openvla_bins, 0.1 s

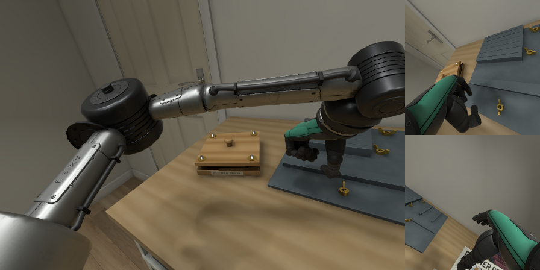R 448 -62 -95, 43 61 66, 46 -78 42, 96, tips 15 -12 123, 21 106 124, 4 106 125, -13 107 122, -28 104 102. L 233 67 377, 20 88 42, 13 41 -90, 13, tips 17 -27 107, 18 -67 108, 6 -43 75, -10 -40 66, -22 -39 60. Base. Head 39 11. Camera 330, -20 -89 -42

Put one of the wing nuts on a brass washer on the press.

128 128 128 128 128 128 255 128 128 128 128 128 128 128 128 128 128 128 128 128 128 128 139 132 123 128 128 128 35 128 128 128 128 128 128 128 128 128 128 128 128 128 128 128 128 128 128 128 128
